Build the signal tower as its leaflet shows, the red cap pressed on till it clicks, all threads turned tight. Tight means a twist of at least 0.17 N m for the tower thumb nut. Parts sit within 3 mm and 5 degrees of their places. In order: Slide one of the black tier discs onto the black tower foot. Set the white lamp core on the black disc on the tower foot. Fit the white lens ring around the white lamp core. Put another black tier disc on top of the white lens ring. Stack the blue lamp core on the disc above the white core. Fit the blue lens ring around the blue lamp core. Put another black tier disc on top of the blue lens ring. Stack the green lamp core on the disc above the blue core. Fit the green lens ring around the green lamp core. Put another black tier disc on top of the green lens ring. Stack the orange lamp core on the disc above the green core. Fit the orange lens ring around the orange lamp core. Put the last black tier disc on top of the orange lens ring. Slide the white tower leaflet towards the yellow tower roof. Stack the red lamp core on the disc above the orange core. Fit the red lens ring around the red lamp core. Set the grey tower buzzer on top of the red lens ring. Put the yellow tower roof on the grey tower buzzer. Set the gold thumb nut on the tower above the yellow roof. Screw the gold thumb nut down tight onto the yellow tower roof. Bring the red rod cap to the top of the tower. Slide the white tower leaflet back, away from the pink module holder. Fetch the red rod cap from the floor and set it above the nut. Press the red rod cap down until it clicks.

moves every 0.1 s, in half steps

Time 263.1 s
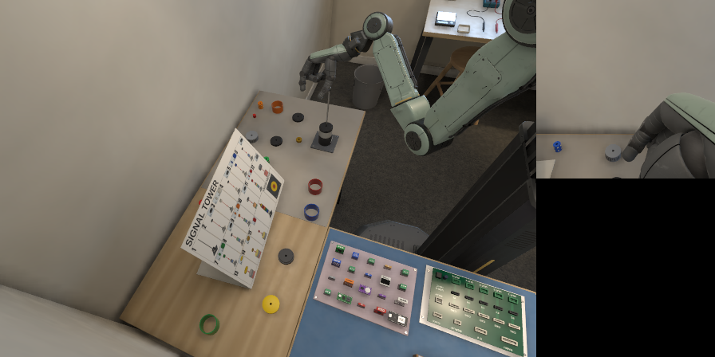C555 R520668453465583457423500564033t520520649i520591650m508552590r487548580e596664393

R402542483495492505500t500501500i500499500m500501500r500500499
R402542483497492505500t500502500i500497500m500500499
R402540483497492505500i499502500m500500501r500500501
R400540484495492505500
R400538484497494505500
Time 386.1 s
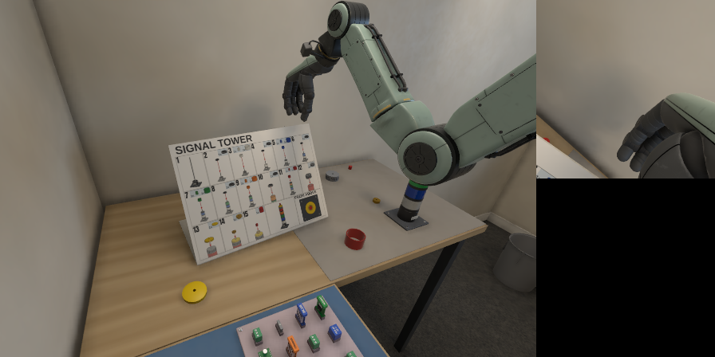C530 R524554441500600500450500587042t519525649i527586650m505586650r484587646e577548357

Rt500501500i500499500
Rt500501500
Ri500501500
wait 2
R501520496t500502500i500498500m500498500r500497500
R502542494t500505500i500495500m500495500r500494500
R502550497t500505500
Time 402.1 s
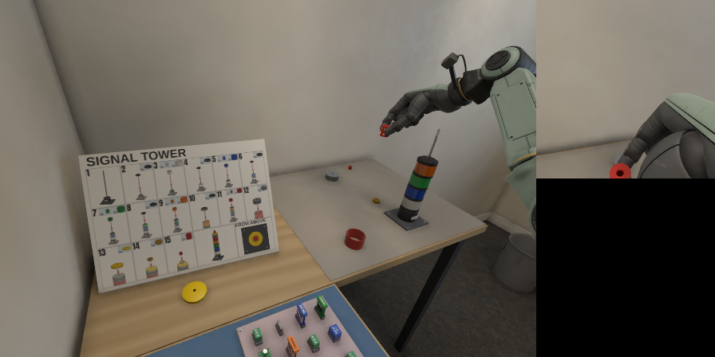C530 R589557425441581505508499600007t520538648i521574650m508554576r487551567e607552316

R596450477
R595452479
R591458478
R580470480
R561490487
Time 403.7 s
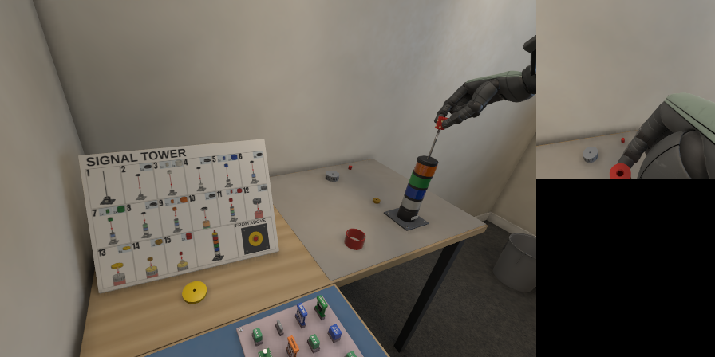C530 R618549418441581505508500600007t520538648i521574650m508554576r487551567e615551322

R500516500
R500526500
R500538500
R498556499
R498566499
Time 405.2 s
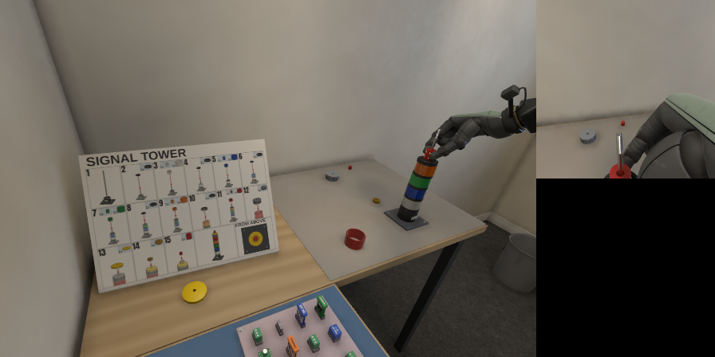C530 R618572418442581504506499600008t520537649i521575650m508554575r487551567e610552315

R500500500499494502500
R500500500500494500500t500499500i500501500
R502496501500496500500t500499500i500501500
R509478501500496500500t500495500i499505500m500500501r500500501
R513458502498494499500t500491500i499508500m500500502r500498506
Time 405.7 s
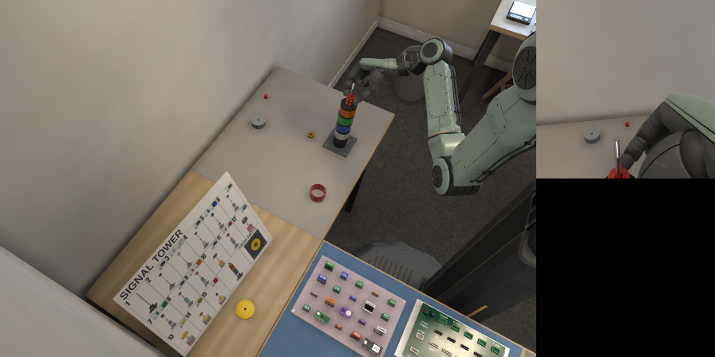C558 R564731469452581467443500582013t520534649i521579650m508554576r487551568e616714383

R497442503501492497500t500489500i499510500m500498509r500499506
R477434492501488497500t499488500i499511500m500499510r500499506
R460438475503482497500t499489500i499511500m500498509r500499506
R450448461503480497500t500488500i500511500m500500506r500499506
R450470449503478497500t500488500i500511500r500499504
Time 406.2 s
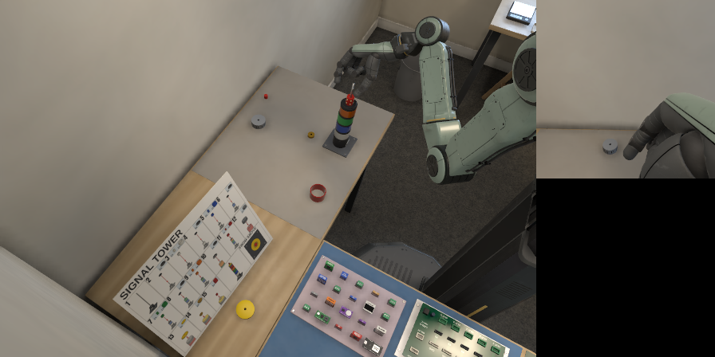C558 R556716462460584463431500573038t519517649i520596650m508552588r487549578e614713391

R455494440505476496500t500489500i500510500
R459524434505476496500r500499501
R462546431505476496500
R469562433503476497500
R475574437503476497500
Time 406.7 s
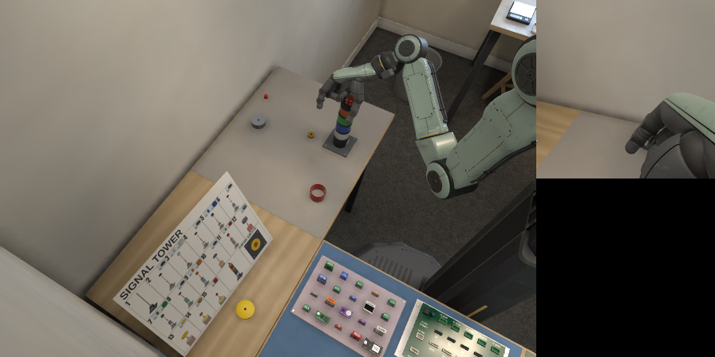C558 R546727444473587459417500555051t519508649i519604650m508552589r487548580e613714382

R481582445504478499500
R483584451504480499500
R487586456504482499500
R488590458506482500500
R489592461506482500500
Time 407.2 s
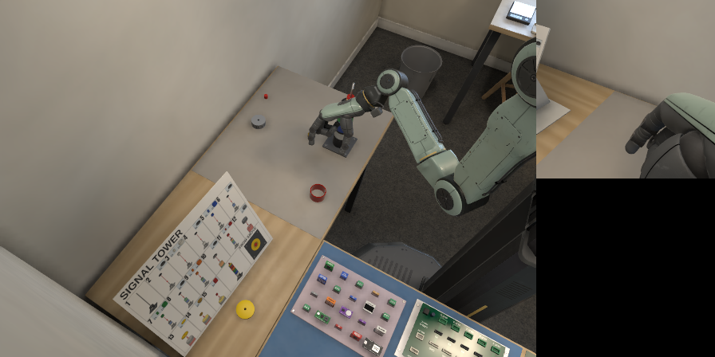C558 R542751431483589458407500538051t519508649i519604650m508552589r487548580e616715371

R492590462504484499500
R492590464504484499500
R494584468504486500500
R495570472503490501500
R496554478502492499500
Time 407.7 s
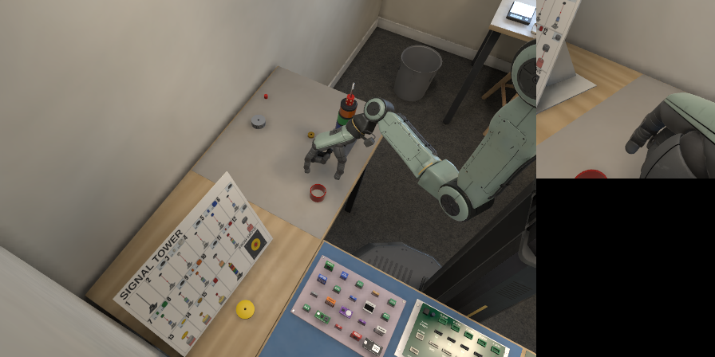C558 R540773422489590458403500525051t519508649i519604650m508552589r487548580e618715368

R497530488
hold
hold
hold
R498514490t500502500i500501500
R495530481t500505500i500497500
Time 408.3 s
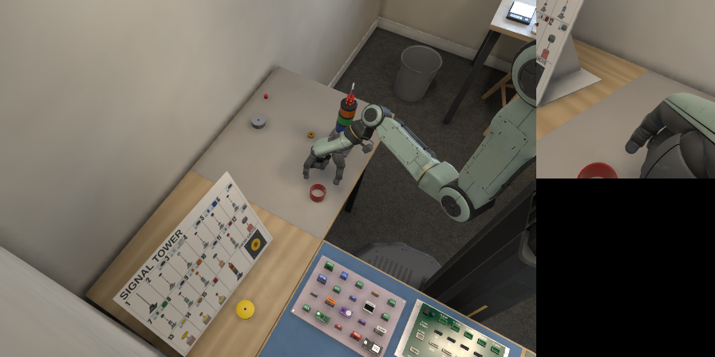C558 R540778420490591459403500524051t519508649i519604650m508552589r487548580e618715367

R493534477t500505500i500494500
R494530479t500505500i500492500
R495526483t500504500i500498500
R496522484t500504500i500497500
R497516488t500502500
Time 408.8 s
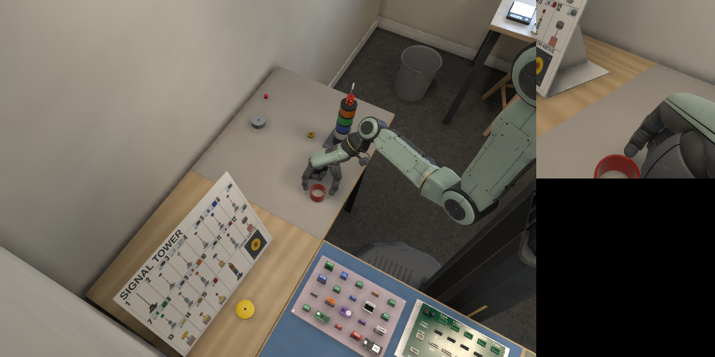C558 R538785415490591459403500524040t519515649i519598651m508552589r487548580e620715365

R497512493t501505500i501493499m500500498r500501498
Rt500501500i500499500m500500501r500501500
Rt500504500i500496500m500501500
Rt500499500i500502500m500500502r500500501
hold
Rt500501500i500498500
R499502498t500505500i500495500
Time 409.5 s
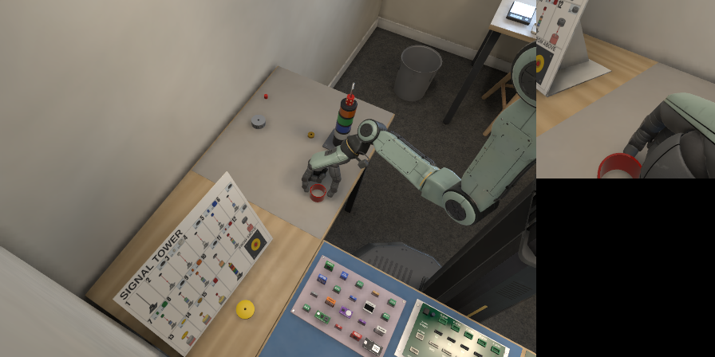C558 R538786414490591459403500524037t519517649i520594650m508552590r487549580e620715365

hold
R501502497t500505500i500495500
R502500499t500500499i500499500
R500492500t500503499i500495499m500500499r500500499
R500480500t501508499i501492499m500500496r500500496
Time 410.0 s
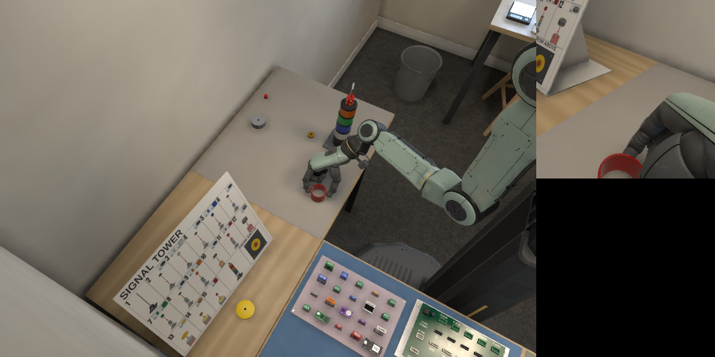C558 R538786414490591459403500524031t519521648i520590650m508552590r487549579e620715365

R501462504500502500500t501511499i501490498
R504442509m500500496r500500496
R511424522500506500500t501511499i501489499m500500496r500500497
R517414538500512500500i501490499m500500496r500500497
R523412549500516500500m500500496r500500497
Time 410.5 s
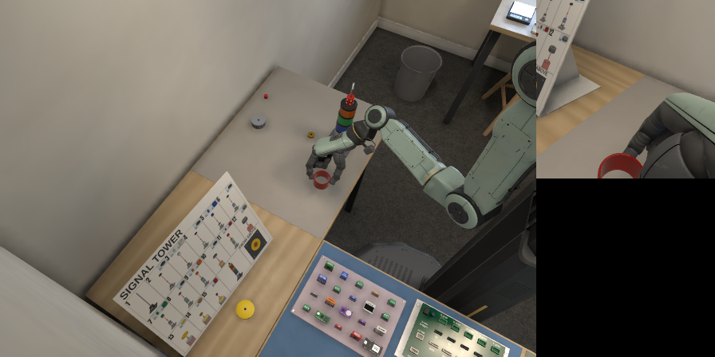C558 R540769419487591460404500530029t520522649i520589650m508552583r487549574e621715363

R526412556500518500500m500500496r500501497
R529412557499520498500
R529412557499522498500i501489498m500500496r500501497
R528410556500524500500
R527408554500526500500t500510498m500501497r500501497
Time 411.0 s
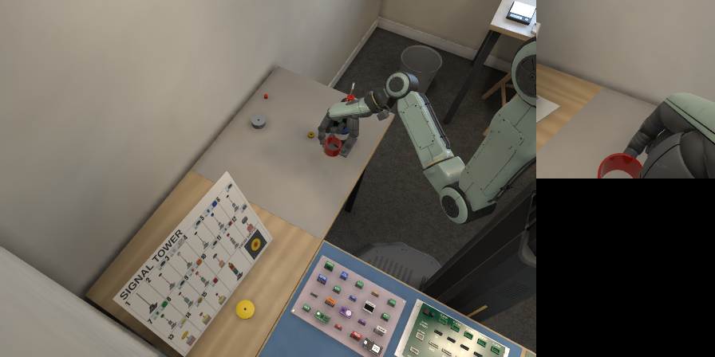C558 R548745434479591464412499548029t520522649i519589650m508552578r487550569e618715366

R527406552499528498500
R526408550499528498500
R527410554499528498500
R529412557500530500500
R529418564500530500500
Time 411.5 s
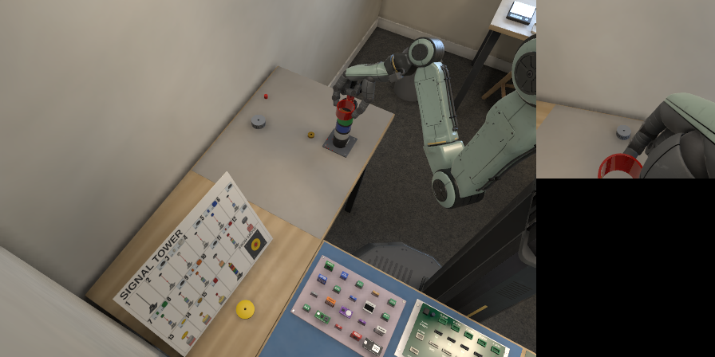C558 R555719449470591471429499571030t519522648i519588650m508553576r487551568e615715377

R530428570498530501500
R528446571498528501500
R526466565500524500500
R518494547500516500500
R510516526500508500500
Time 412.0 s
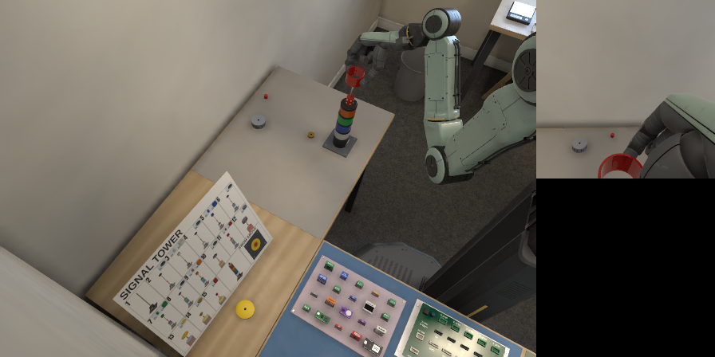C558 R562707466464590478448500585030t519522648i519588650m508553576r487551568e613713391

R504516509
hold
hold
hold
R500526500
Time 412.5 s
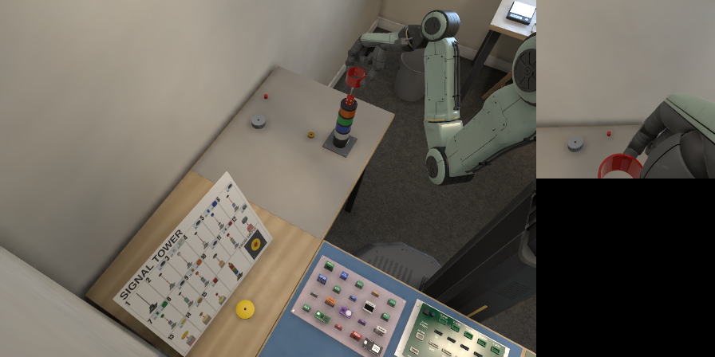C558 R563709468463590478449500586030t519522648i519588650m508553576r487551568e614713390

R498554501
R498568501
R500568500
R500560500
R500550500
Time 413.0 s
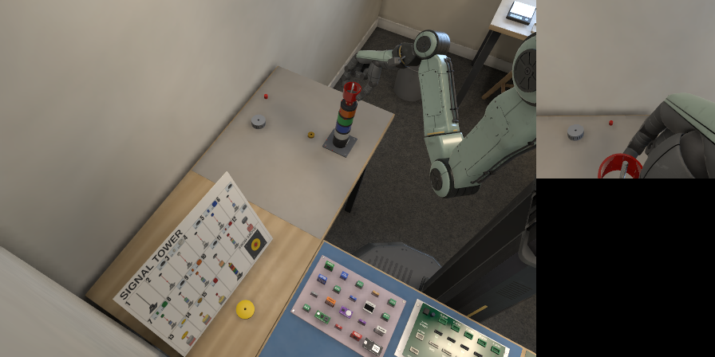C558 R562726468464590478448500586030t519522648i519588650m508553576r487551568e615715381

R500536500
R500526500
R500518500
R500514500
R500510500
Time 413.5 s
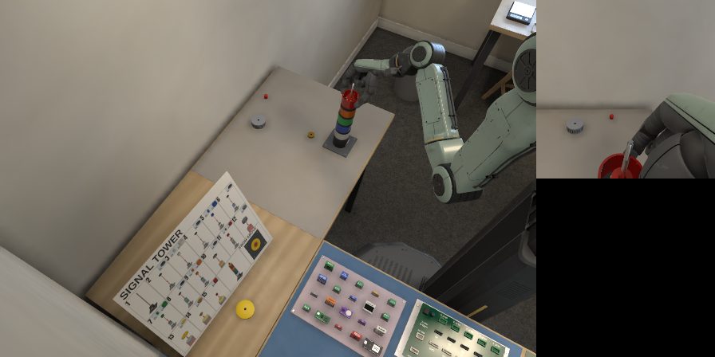C558 R562733468463590478448500586030t519522648i519588650m508553576r487551568e615715378

R500508500
hold
hold
R499502498500502500500t500508499i501493499m500501500r500501500
R499500498500506500500t500503500i500497500m500501500r500501500
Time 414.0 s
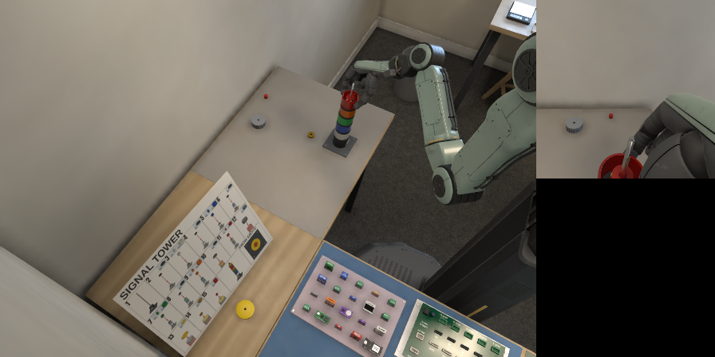C558 R562734468463590479449500586030t519522648i519588650m508554576r487551567e616715377

R500500500500506500500t500499500i500501500m500499500r500499500
R500500500500506500500m500499500r500499500
R499500498500506500500t500499500i500501500
R499500498500504500500t500499500
Rt500497500i500503500
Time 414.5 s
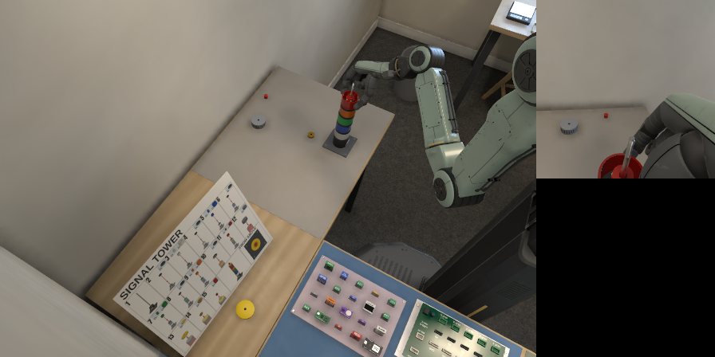C558 R562734468462590480454500589033t519519648i519590650m508553576r487551568e616715375

R501496502t500493500i500508500m500500504r500499503
R506492504t500491500i500510500m500500507r500499506
R509488505t500489500i500511500m500501509r500500508
R514480508t500493500m500500507r500499507
R514474509500502500500m500500506r500499506
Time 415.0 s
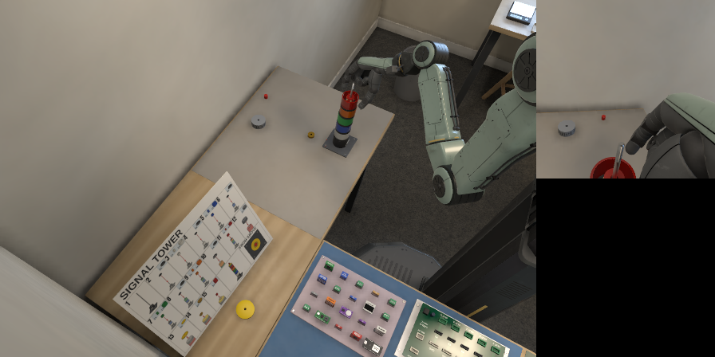C558 R565730469462590481454499589051t519508649i519603650m508553586r487549576e616715377

R508470510500504500500m500499504
R495466509500506500500
R464466508498512501500m500500502r500500501
R435474504497518503500
R415492508499518503500
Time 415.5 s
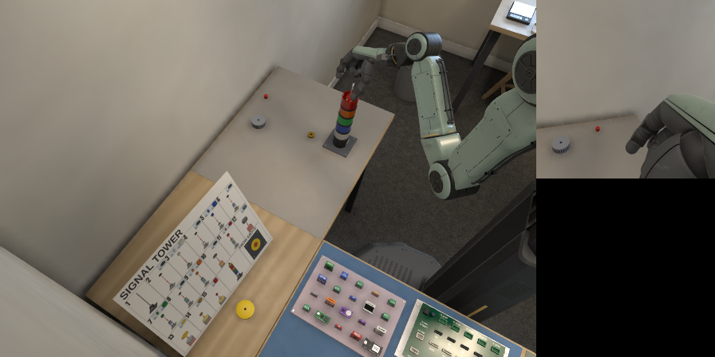C558 R555723472459590484464500593052t519507648i519604650m508552590r487549579e614715381

R407510515501516502500
R410532522501512502500
R414548527500510500500i500501500
R419558530502508499500
R424564530
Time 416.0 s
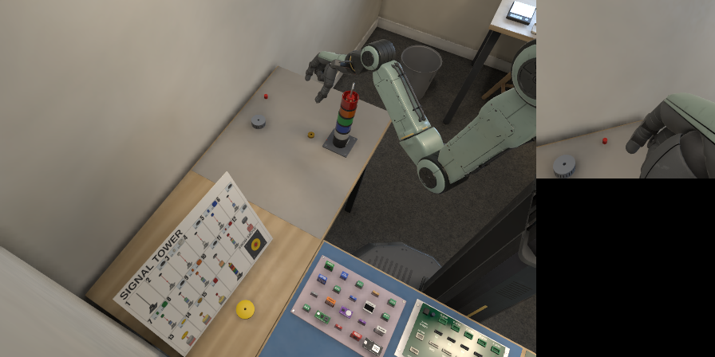C558 R531734478458590488473501596052t519507648i519605650m508553590r487549579e608714386

R427570528502504499500
R432574529501504497500
R434576530502504499500
R434576530502504499500
R437578527502504499500
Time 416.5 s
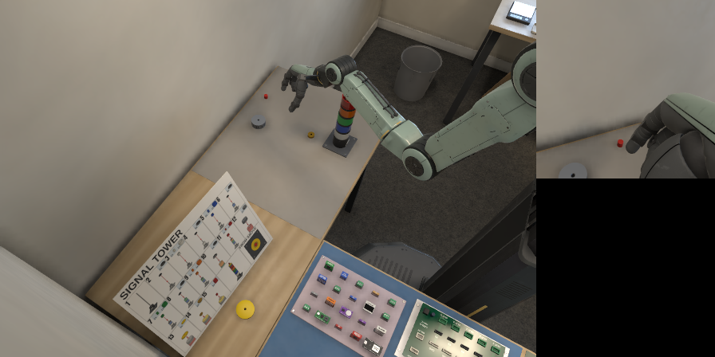C558 R512754486459591489476501597053t519507648i519605650m508553590r487549579e599711394

R439580526502506499500
R442580523503506501500
R448574520503506501500
R456566513502506499500
R467554509
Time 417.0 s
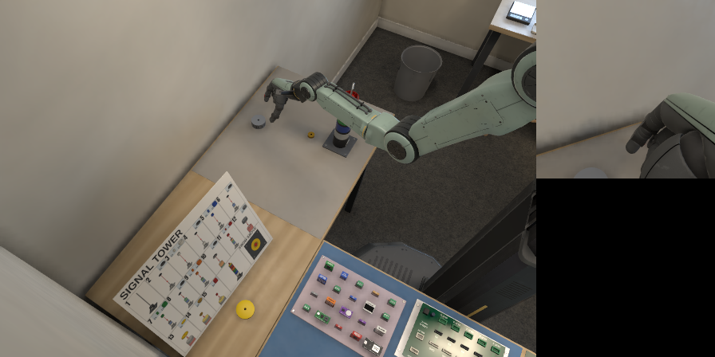C558 R497773491459591491480500598053t519507648i519605650m508553590r487549579e588705404

R484532504501502502500
R498512501501502502500
hold
R502500499
hold
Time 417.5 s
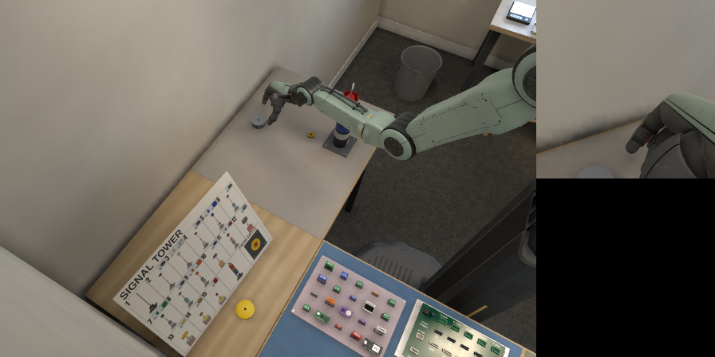C558 R496776492458590492481500598053t519507648i519605650m508553590r487549579e585704405

hold
R501500502
R501500502
hold
hold
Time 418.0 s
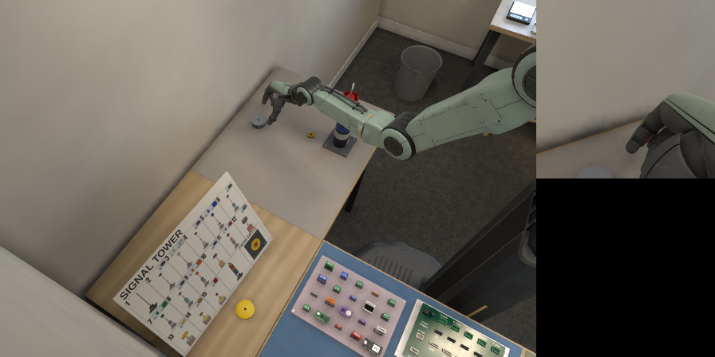C558 R496776492458590492481500598053t519507648i519605650m508553590r487549579e585704406

R489516500t501504500i501497500
R480532497t501506500i501495500
R475534497i500495500
R477532496t500505500i500495500
R482528498t500501500i500499500
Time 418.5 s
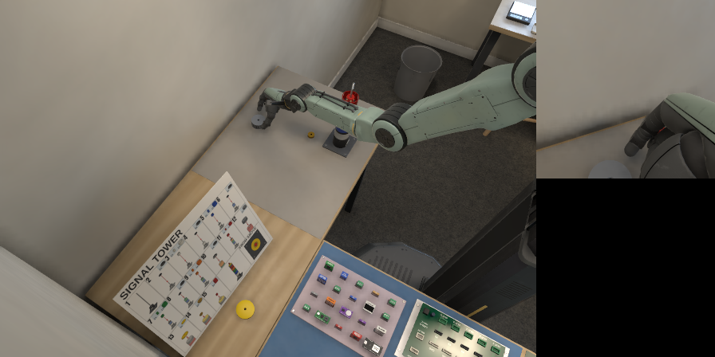C558 R491784491458590492481500598043t520513648i520599650m508553590r487549579e580700410

R487522499t500504500i500496500m500500499
R488516498t500501500i500499500m499500500
R490512497
Rt500505500i500495500m500500499r500500499
Rt500501500i500499500m501500500r500500501
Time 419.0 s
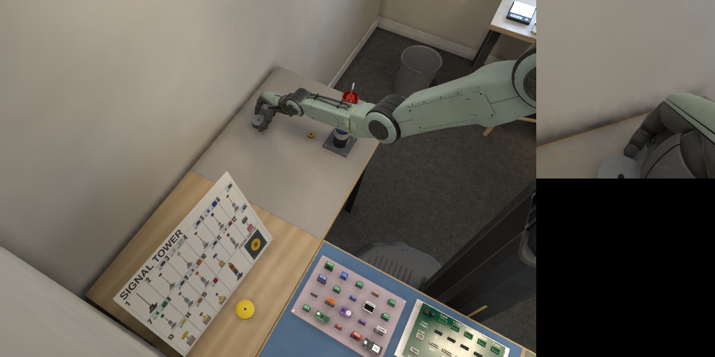C558 R489788491458590492481500598038t520517648i520595650m508553589r487549579e575696413

Rt500503500i500497500r500499500
Rt500499500i500501500m500500501r500500501
Rt500501500i500498500
R500502500t500504500i500495500
hold
Rt500504500i500495500
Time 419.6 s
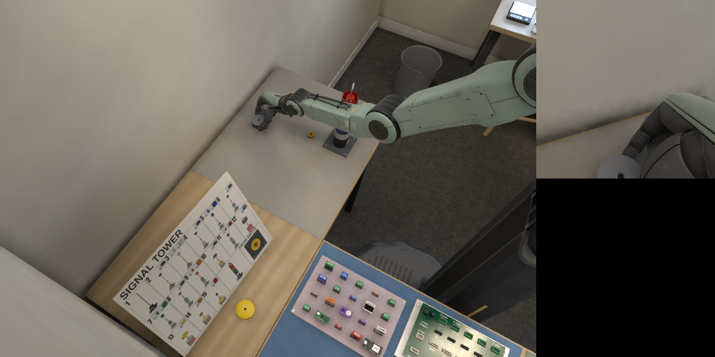C558 R489788491458590492481500598033t520520648i520591650m508553590r487548580e575696413

R499500498t500504500i500495500
Rt500501500i500497500
R500498500t501506499i501493499m500500497r500500498
R500492500t501511499i502489498m500499496r500500496
R500482500t501512498i502488497
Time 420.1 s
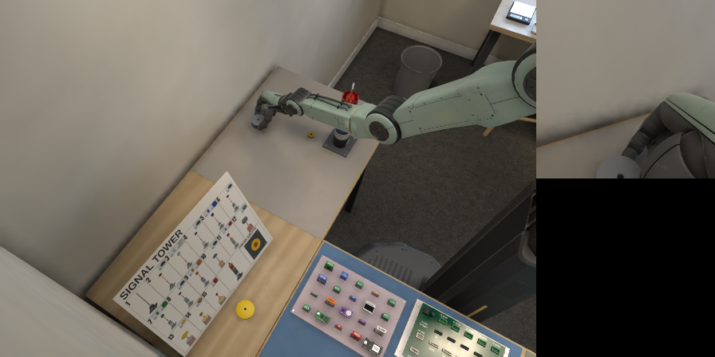C558 R489787491458591492481500598030t520522649i520588650m508552587r487549577e575696413

R504464499t501514498i501487498m500500496r500500496
R510446498m500500496r500500497
R523442493m500500496r500500497
R534444487m500500496r500500497
R539444485
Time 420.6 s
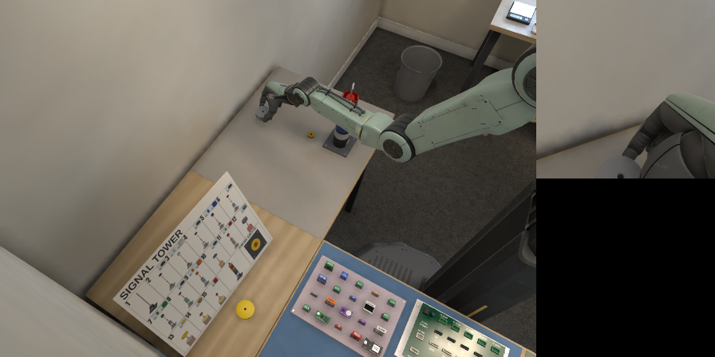C558 R494772489458591492481500598029t520522648i519588650m508552581r487549572e584704404

R549442483m500500496r500501497
R559442481
R567440478m500501497r500501497
R573434478
R575430477m500501498r500501498
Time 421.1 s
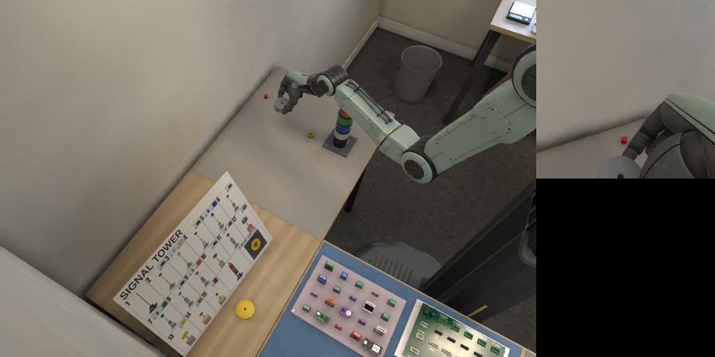C558 R512755483458590493481499598029t520522648i519588650m508553577r487550569e598711393

R573426478
R570422481
R567420484m500501500r500501499
R566418483
R566418483
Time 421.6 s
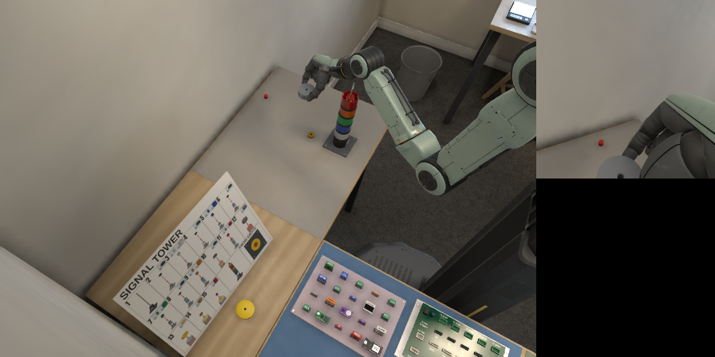C558 R531733478458590493481499598030t520522648i519588650m508554576r487551567e607714385

R568420482
R570422481
R573426478
R577430476
R577440476
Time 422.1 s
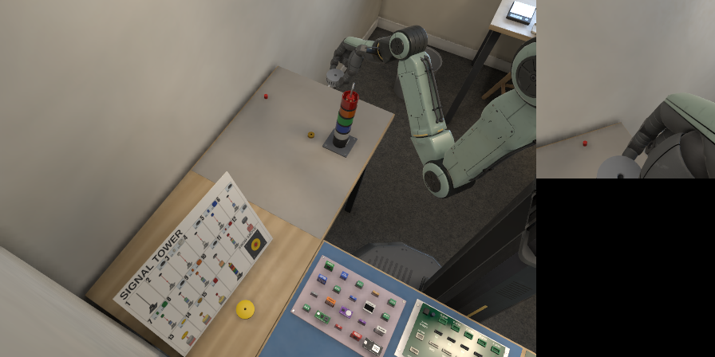C558 R551712471458590493481499598030t520522648i519588650m508554576r487551567e611714383

R573452478
R559474481
R539500489
R519510495
R506506500
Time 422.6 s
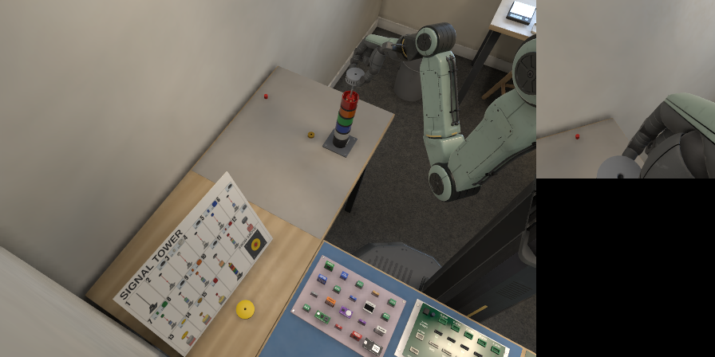C558 R563709467458590492481500598030t520522648i519588650m508554576r487551567e614715380

R501502502499500498500
hold
hold
R500506500
R501516502498500501500
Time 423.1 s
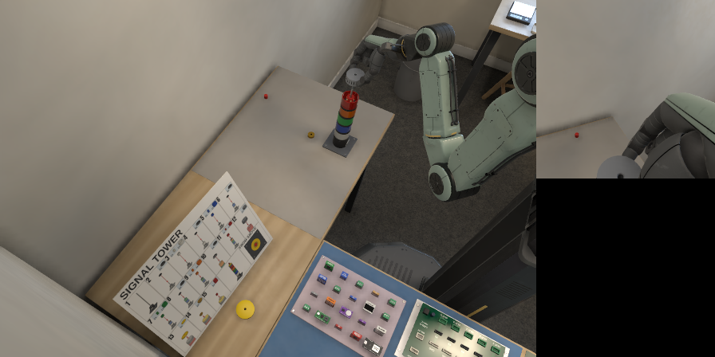C558 R563710468459591492481500598030t520522648i519588650m508554576r487551567e614715380

R501518502
R501514502
R500512500
R500512500
R500522500
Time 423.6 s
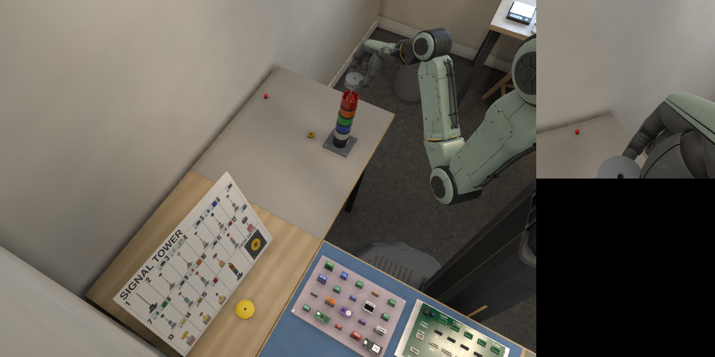C558 R563714468458590491481501598030t520522648i519588650m508554576r487551567e615715378

R500536500
R500546500
R501552497
R501546497503502501500
R500532500
